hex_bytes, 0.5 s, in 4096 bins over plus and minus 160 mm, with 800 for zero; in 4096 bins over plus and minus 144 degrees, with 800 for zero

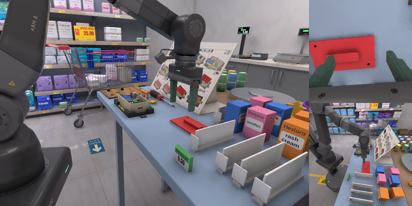R 94 190 549, -1 100 0, -51 0 86, 84. Base. Camera 266, 1 33 94, 100 -3 0

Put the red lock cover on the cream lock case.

71F6268C17FE7FC7F83CF800800800
